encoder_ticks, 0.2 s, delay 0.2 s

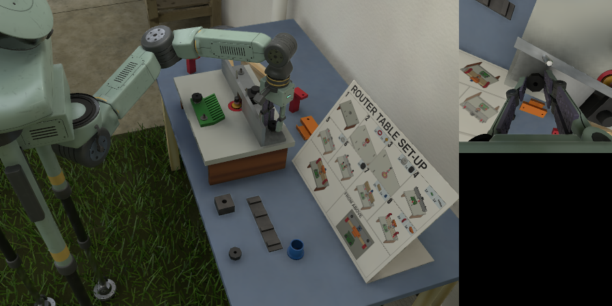R joints -47 104 79 89 76 101 108, 762 9 165, 0 0 -100, -46 89 0, 32. Torso joints 583. Base. Camera 344 -894 1030, 21 67 -71, 96 -29 1
1510,3229,2946,3065,2914,3196,3278,32,583,0,0,2048

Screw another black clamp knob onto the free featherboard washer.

1510,3229,2946,3065,2913,3196,3277,42,583,0,0,2048
